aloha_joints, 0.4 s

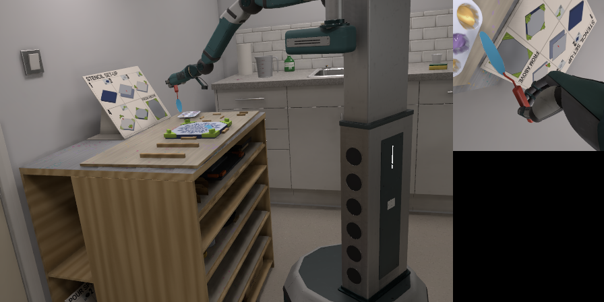R joints -18 81 57 -33 -81, 852 227 1017, 89 -33 -30, 34 94 -4, 13, tips 16 32 124, 23 61 125, 6 59 125. Torso joints 842. Base. Camera -869 1216 1227, 77 -57 -28, -61 -79 -9
[-0.316, 1.415, 1.003, -0.576, -1.418, 0.13, 0.016, 0.032, 0.124, 0.023, 0.061, 0.125, 0.006, 0.059, 0.125, 0.842, 0.000, 0.000, 0.000]

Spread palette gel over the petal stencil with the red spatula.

[-0.324, 1.441, 0.996, -0.567, -1.424, 0.00, 0.015, 0.051, 0.118, 0.023, 0.054, 0.123, 0.006, 0.047, 0.119, 0.842, 0.000, 0.000, 0.000]
